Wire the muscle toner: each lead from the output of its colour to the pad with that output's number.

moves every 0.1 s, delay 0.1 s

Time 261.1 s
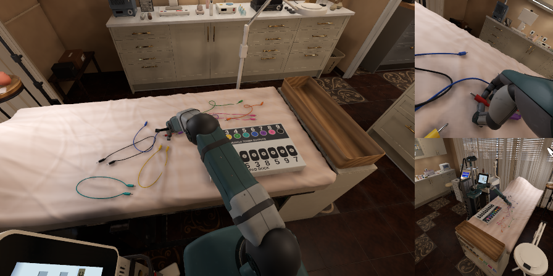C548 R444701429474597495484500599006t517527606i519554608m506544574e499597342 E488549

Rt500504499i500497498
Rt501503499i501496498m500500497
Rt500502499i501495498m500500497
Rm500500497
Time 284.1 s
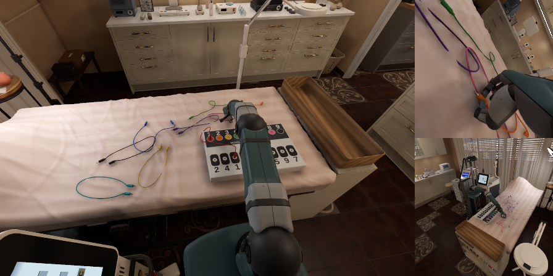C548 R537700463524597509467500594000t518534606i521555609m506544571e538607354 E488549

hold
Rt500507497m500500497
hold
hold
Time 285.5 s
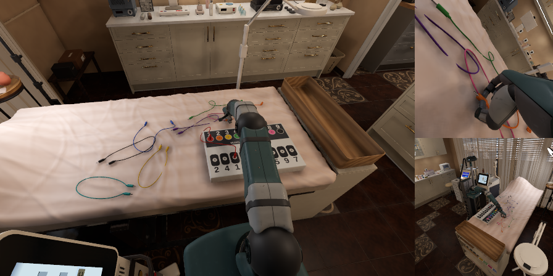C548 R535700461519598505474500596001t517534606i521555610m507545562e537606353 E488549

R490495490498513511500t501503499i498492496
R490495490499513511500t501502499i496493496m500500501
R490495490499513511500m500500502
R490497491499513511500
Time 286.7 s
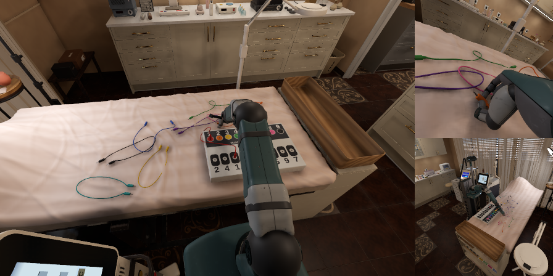C548 R521700451472596509531500595001t518534607i518555610m507545565e534593351 E488549

Rt500503498
hold
R499502500500500500500t500504498i502492496
Ri502491495m500500499
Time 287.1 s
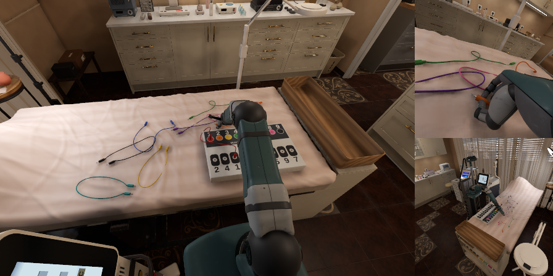C548 R519700450468594512535500594001t518533607i518555610m507545565e533592351 E488549

Rt500505497m500500498
Rt500506496i501490494
R501501500t500507496
Rt500506497i501491495
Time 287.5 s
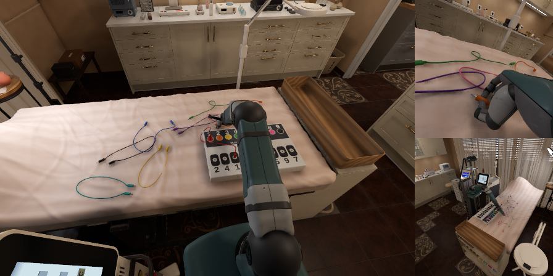C548 R519700450468594512535500593001t518533607i519554609m507545563e533592351 E488549

Rt500502499i501496499
Rt500499500i500501500
Rt500497501i500503500
Rt500495500i500505499
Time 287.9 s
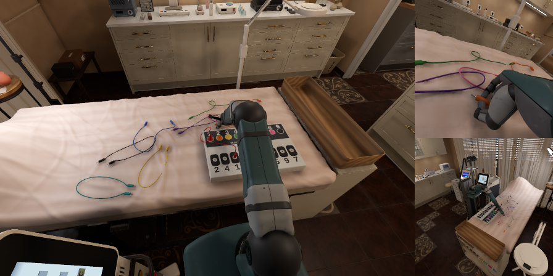C548 R519700450468594512536500593002t518533607i519555610m507545563e533592351 E488549

Rt499490500i499514499m500499504
Rt499489500i499514498m500500506
Rt498491500i499512498m500500506
Rt498495499i499504499m500500506
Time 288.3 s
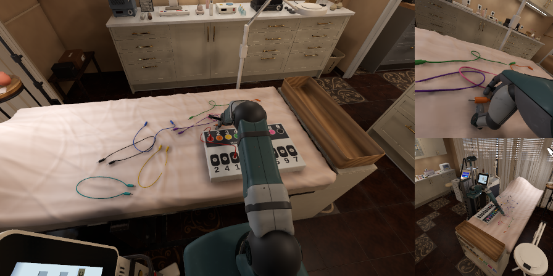C548 R519700450468594512535500594019t518522607i518568608m507544568e533593351 E488549

Ri499498500m500499505
Rt499500499i500496501
Rt500501499m500500502
Rt500502499i500498500
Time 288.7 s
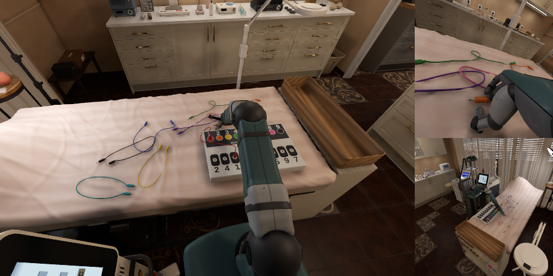C548 R519701450468594512535500594021t516520606i517568608m507543573e533593351 E488549

Rt500502501
Rt500502501i500499500
Rt500502501
Rt501505500
Rt501505500i501495500
R499501499t501505500
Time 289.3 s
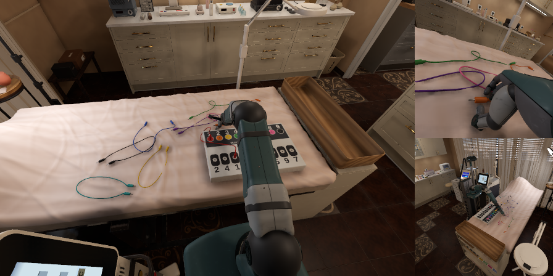C548 R519700450468594512535500594017t517523606i517567608m507544574e533593351 E488549

R499501498i501495500
Rt500503500i500495500
Rt499498500i500495500
Rt500497500i501495500
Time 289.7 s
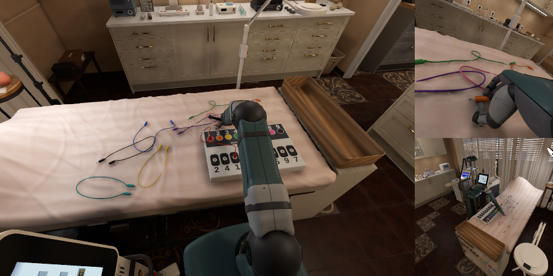C548 R519701449468594512535500594009t517529606i518563608m507544574e533592350 E488549

Ri501494500
Ri501494499
Rt500499500i500494499
Ri501494499
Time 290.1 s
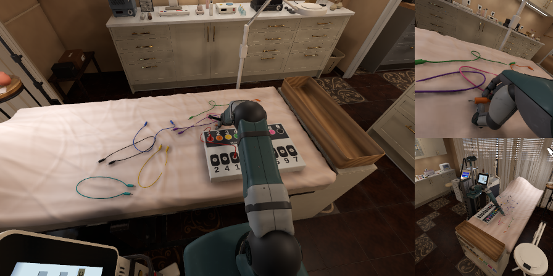C548 R519700449468594512535500594009t517526606i519557609m507544574e533592350 E488549

hold
Ri501495499
Ri500495499
Ri500495499
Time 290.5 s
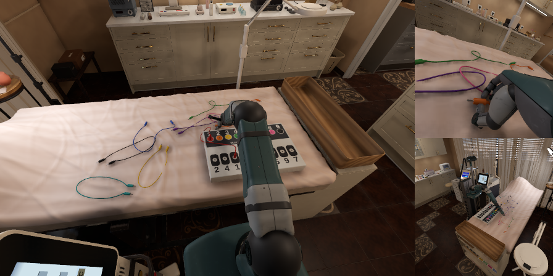C548 R519701449468594512535500594008t517525606i519553608m507544574e533592350 E488549

Rt500502500i500498499
Rt500506499i501496497m500500498
Rt501509497i502493495m500500497
Rt501509497i502491495m500500497
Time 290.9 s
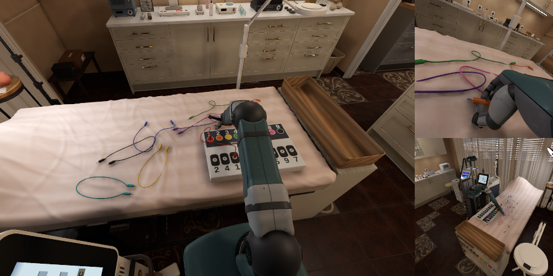C548 R519701449468594512535500594005t517527606i519551608m507544573e533592351 E488549

Rt501508497i501491495m500500497
Rt500508496i499490494m500500497
Rt500508495i502488493m500500497
Rm500500497
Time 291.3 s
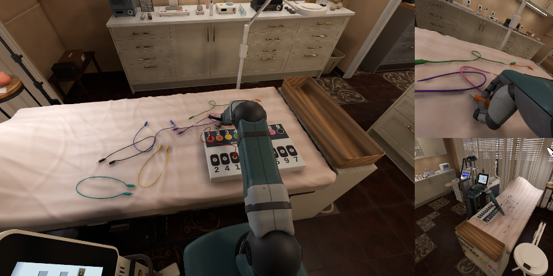C548 R519700449468594512535500594001t519532607i519552608m507544569e533592351 E488549

hold
R500502500500499499500t500510494i503485491m500500497
R500502501499495496500t501517489i505479485
R500501501498491492500t502522485i506476480m500501498
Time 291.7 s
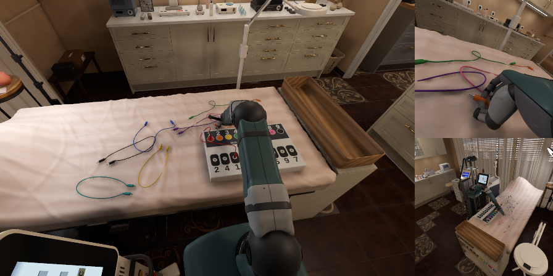C548 R519700449469594512535500594001t519532608i519552609m507544566e533592351 E488549

R500501501497488490500i506476479m500501498
R500500500498488490500
R500493500499492494500t500522485
R499484501
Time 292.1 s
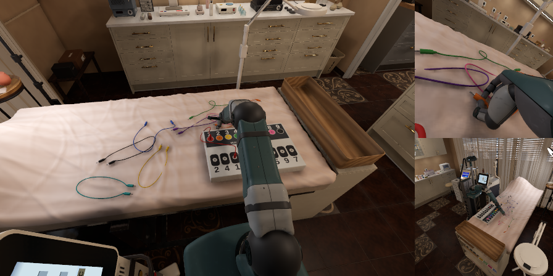C548 R519700449480598505519499598000t521533607i519552609m507545564e533593351 E488549

R500473501500499499500
R501465501500498498500
R505458503501497497500
R509455507502497497500
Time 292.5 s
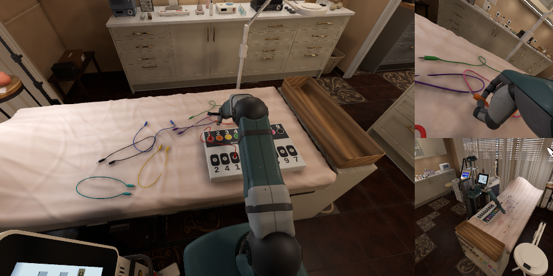C548 R520688449483599504515499599000t520533607i519553609m507545563e533583347 E488549

R517458514505498496500
R524463519508498496500
R528467522509499496500
R531469524510500496500
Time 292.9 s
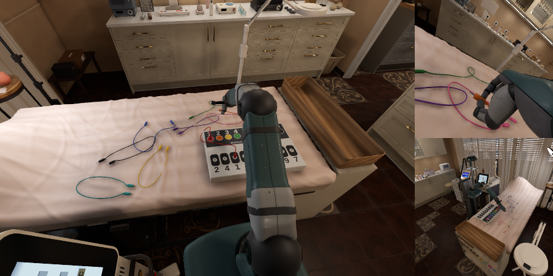C548 R528670456489599512512489599000t520533607i519553609m507545563e537577345 E488549

R531471524510501496500
R532472524510501496500
R532472524511501496500
R532472524511502496500
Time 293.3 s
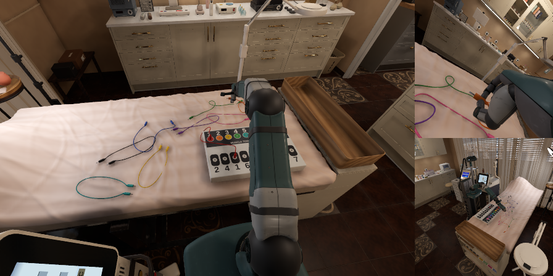C548 R540659466494597524512476596000t520533607i519553609m507545563e541578345 E488549

R532472524511502496500
R532471524511502496500
R531470522510502496500
R531469520510502496500
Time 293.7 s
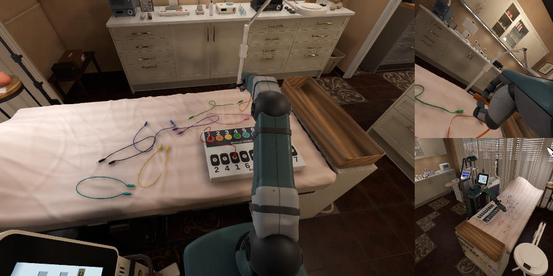C548 R554646477501592540512460591000t520533607i519553609m507545563e546581346 E488549

R529465515510503497500
R527461508509503497500
R522456499507502497500
R518455491505502498500
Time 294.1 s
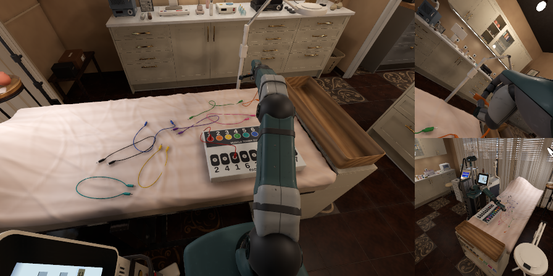C548 R566631484507585552513448584000t520533607i519553609m507545563e550583346 E488549

R515455485504502499500
R511455482503502500500
R509456480502502500500
R509458481501502499500
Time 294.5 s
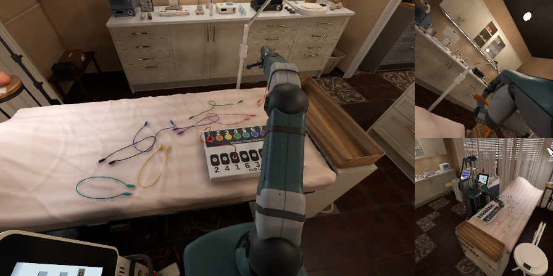C548 R573611479510582557515442580000t520533607i519553609m507545563e551571339 E488549

R506461489
R502463497
R500466500500500500500
R500467500
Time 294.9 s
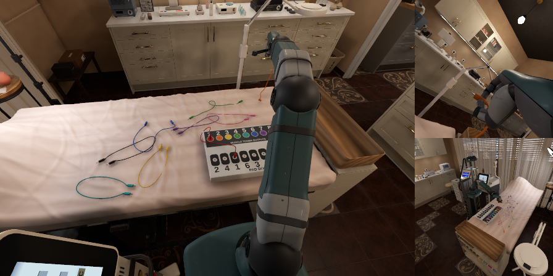C548 R575594474512581558516441579000t520533607i519553609m507545563e551562333 E488549

R500468500
R500470500
R500472500
R500474499
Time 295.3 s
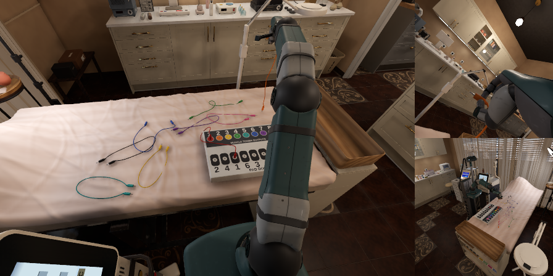C548 R575580474512581558516441579000t520533607i519553609m507545563e551563333 E488549

R500484500
hold
R500500500
hold
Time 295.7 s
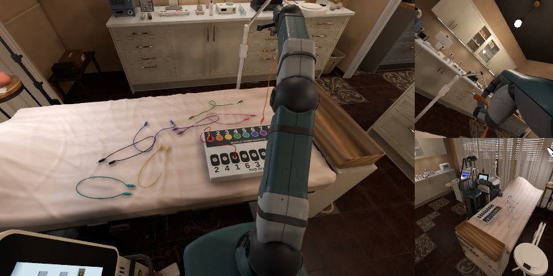C548 R575573474512581558516441579000t520533607i519553609m507545563e551564335 E488549

hold
hold
hold
R495498499
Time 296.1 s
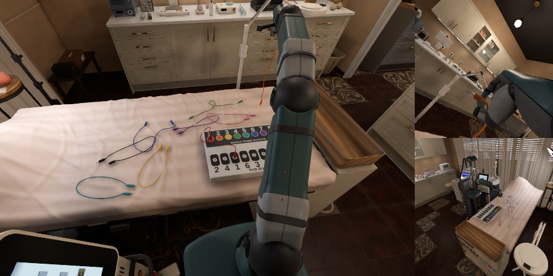C548 R575573473512581558516441579000t520533607i519553609m507545563e551564334 E488549

R489497496499499501500
R480496492498498501500
R473496489497496500500
R468496487497496500500
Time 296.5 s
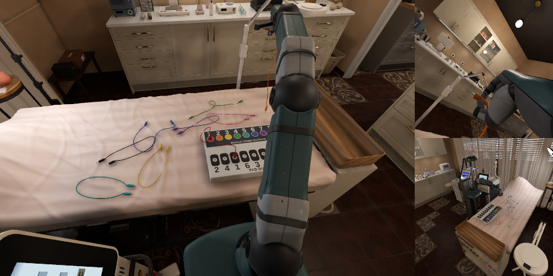C548 R571572472510582557515442580000t520533607i519553609m507545563e550561332 E488549

R466497486497495500500
R466497485497495500500
R465497485497495501500
R465497486497495501500
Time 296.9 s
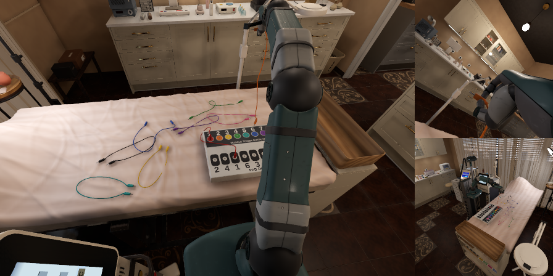C548 R557571466506584554509445583000t520533607i519553609m507545563e545553326 E488549

R465497486497495500500
R465498486497495500500
R465498486497495500500
R465499486496495500500
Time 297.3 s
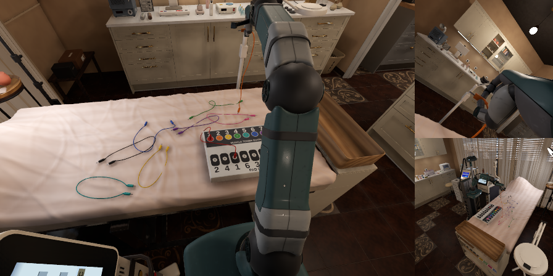C548 R542570459502586551503449586000t520533607i519553609m507545563e540548320 E488549

R466499486496495500500
R465498486497495500500
R465499486497495500500
R465499486497495500500
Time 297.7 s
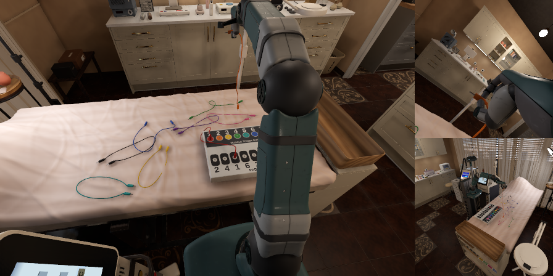C548 R527569453498588547496453588000t520533607i519553609m507545563e536545315 E488549

R465499486497494500500
R465499486497494500500
R465499486497494500500
R465500486497494500500
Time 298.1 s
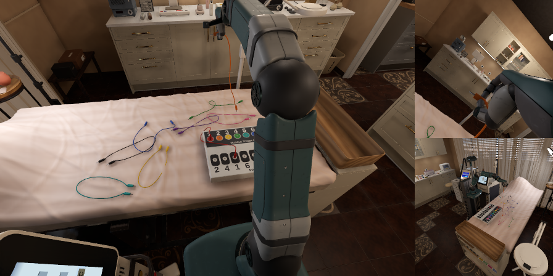C548 R512569447495590543488457589000t520533607i519553609m507545563e533543312 E488549

R465500486497494500500
R465500485497494500500
R464500485497494499500
R465500486497494499500
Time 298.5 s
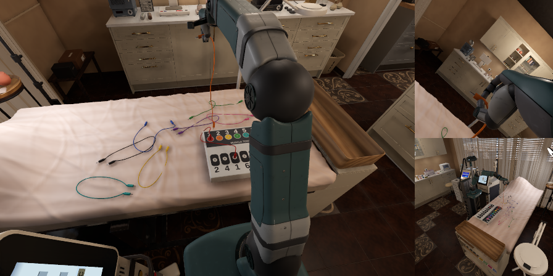C548 R497569441492592539481461590000t520533607i519553609m507545563e530542309 E488549

R465500486497494499500
R465500486497494500500
R465500485497494500500
R465500485497494499500
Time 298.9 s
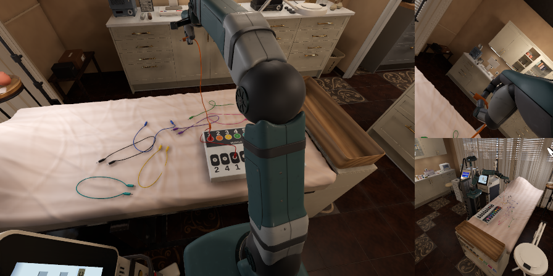C548 R482569434490594534472465589000t520533607i519553609m507545563e526542308 E488549

R465500486497494499500
R464500486497494499500
R464499485498494499500
R465500485498494499500
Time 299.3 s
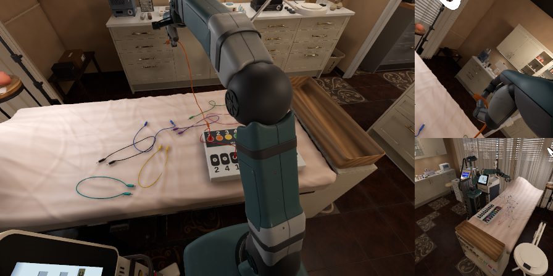C548 R468569428488595529463469588000t520533607i519553609m507545563e522543309 E488549

R465500485497494499500
R465500486497494499500
R465500486498494499500
R465499485498494499500
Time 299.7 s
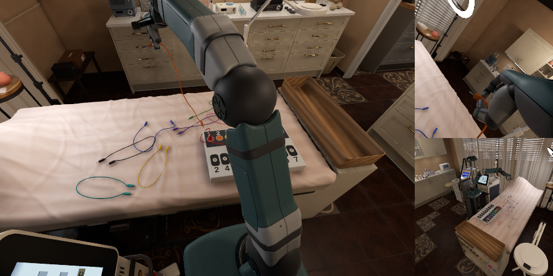C548 R451569421487596523454474585000t520533607i519553609m507545563e515546310 E488549

R465499485497494498500
R466500486497494498500
R469500487498495499500
R477499489499496500500
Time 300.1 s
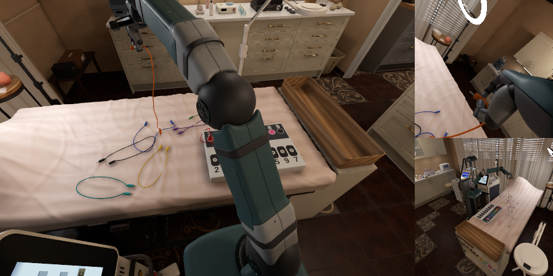C548 R438569415488597519446478581000t520533607i519553609m507545563e510550313 E488549

R485499493499497500500
R492500497
hold
hold
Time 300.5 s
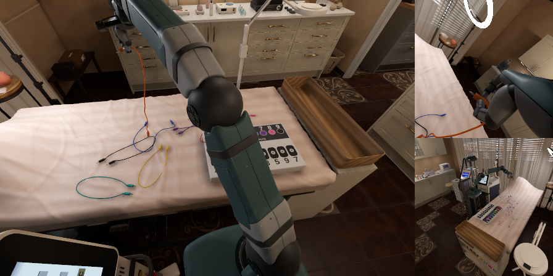C548 R431569412488598517443479579000t520533607i519553609m507545563e506552314 E488549

hold
hold
hold
hold
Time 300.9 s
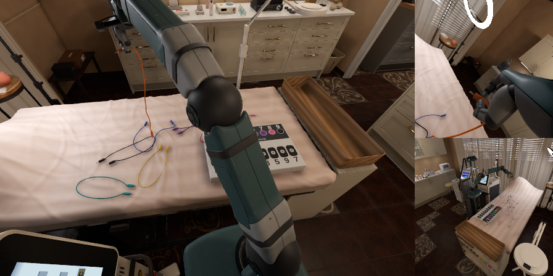C548 R431569412488598517443479579000t520533607i519553609m507545563e506552314 E488549

hold
hold
hold
R501500500500500500500
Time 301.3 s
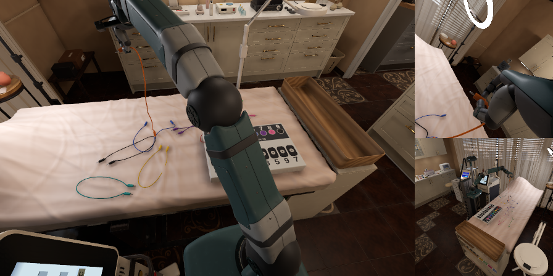C548 R431569412488598517443479579000t520533607i519553609m507545563e506552314 E488549

hold
hold
hold
hold
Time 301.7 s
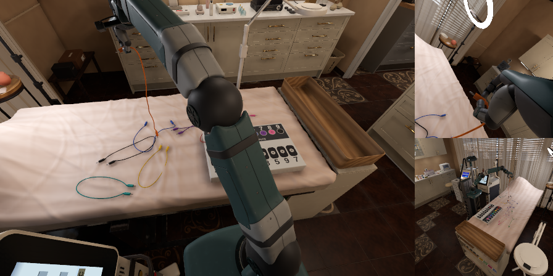C548 R431569412488598517443479579000t520533607i519553609m507545563e506552314 E488549

hold
hold
hold
hold
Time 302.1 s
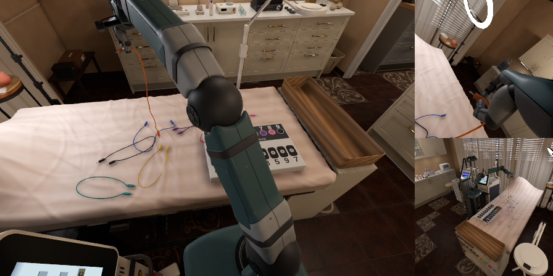C548 R431569412488598517443479579000t520533607i519553609m507545563e506552314 E488549

hold
hold
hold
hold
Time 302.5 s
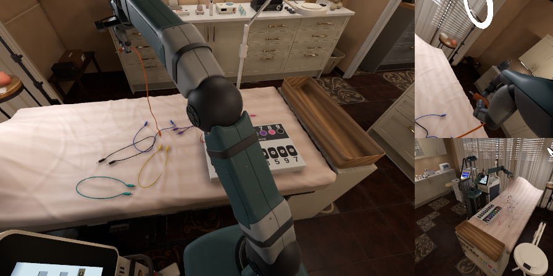C548 R431569412488598517443479579000t520533607i519553609m507545563e506552314 E488549

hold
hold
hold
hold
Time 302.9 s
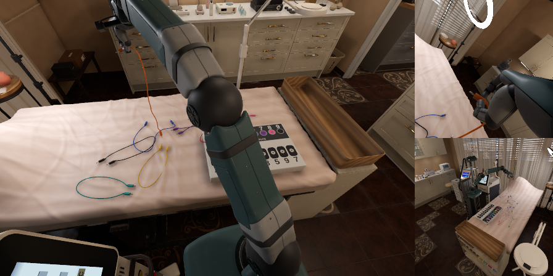C548 R431569412488598517443479579000t520533607i519553609m507545563e506552314 E488549

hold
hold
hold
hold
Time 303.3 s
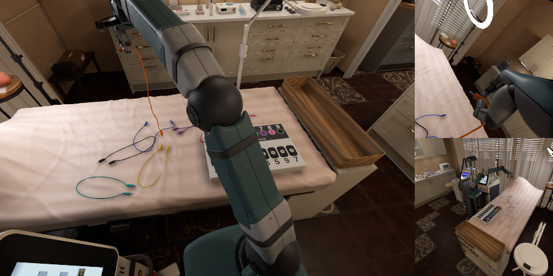C548 R431569412488598517443479579000t520533607i519553609m507545563e506552314 E488549

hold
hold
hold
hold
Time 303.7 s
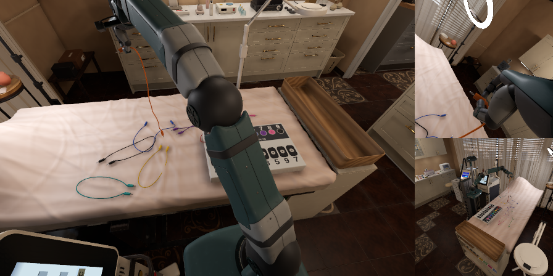C548 R431569412488598517443479579000t520533607i519553609m507545563e506552314 E488549

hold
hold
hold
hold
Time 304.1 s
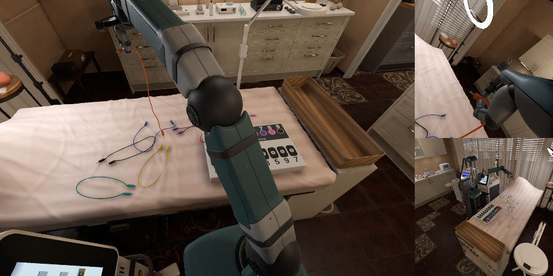C548 R431569412488598517443479579000t520533607i519553609m507545563e506552314 E488549

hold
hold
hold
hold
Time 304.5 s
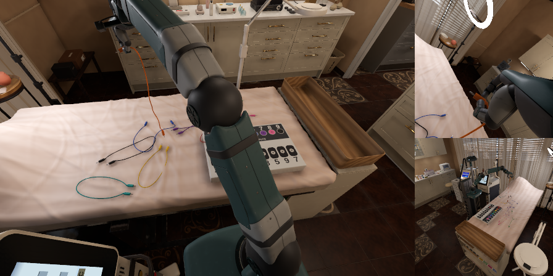C548 R431569412488598517443479579000t520533607i519553609m507545563e506552314 E488549

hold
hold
R503506500499499497500
R508513501498498494500
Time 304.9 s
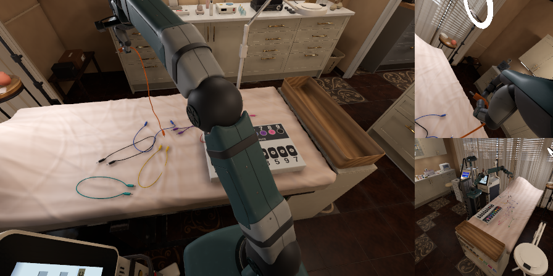C548 R431569412488598517443479579000t520533607i519553609m507545563e506552314 E488549

R516520503496497491500
R525523504496496489500
R534526504498496489500
R541527505501495489500
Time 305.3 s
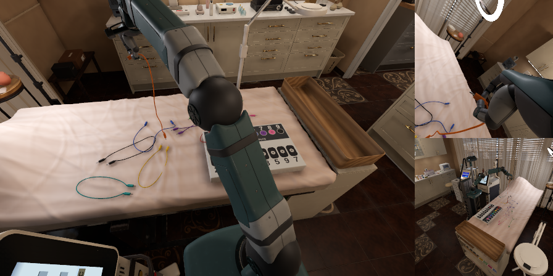C548 R438577413499599512438490578000t520533607i519553609m507545563e507553316 E488549

R543528505503494490500
R543529506504494491500
R542531506505494491500
R540533505505494491500
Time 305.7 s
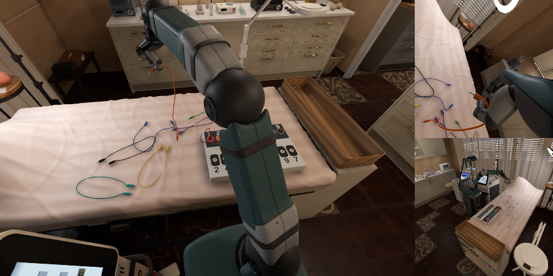C548 R456590415513598517431497572000t520533607i519553609m507545563e515547311 E488549

R538537505506494492500
R536539505507495493500
R534540504507495493500
R532541504507495493500
